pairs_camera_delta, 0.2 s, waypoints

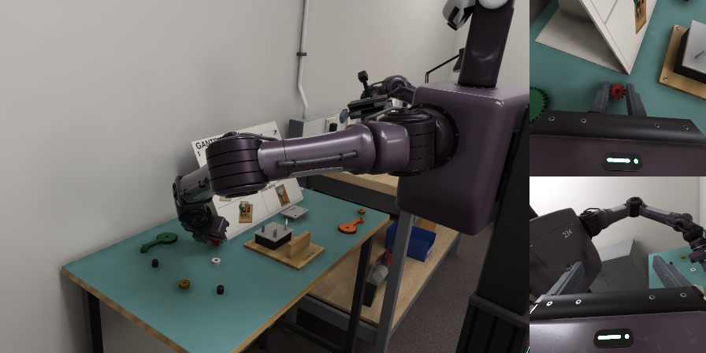R 272 -169 1163, -35 37 -86, -90 12 42, 110. L -137 169 1183, 19 47 86, 94 17 -30, 26. Base. Camera 604, 6 -94 -35

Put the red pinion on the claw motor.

R: position x=+0 y=+0 z=+0 rotation rx=+0.0 ry=+0.0 rz=+0.1 | L: position x=+8 y=-21 z=-6 rotation rx=+0.2 ry=-3.7 rz=-1.4 grip=-12
